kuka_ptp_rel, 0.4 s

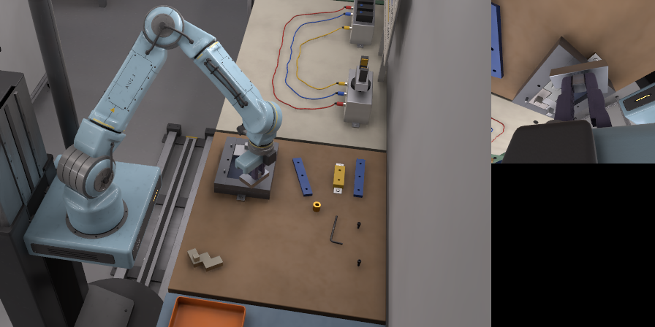R joints -64 45 -64 115 34 63 -9, 483 155 958, 0 0 -100, -58 -82 0, 14. Torso joints 530. Base. Camera 611 -1035 2163, -10 71 -70, 99 16 2

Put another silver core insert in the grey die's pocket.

PTP_REL {A1 -9.01, A2 5.56, A3 -9.34, A4 3.90, A5 5.45, A6 6.96, A7 24.08}
GRIP(0.3)
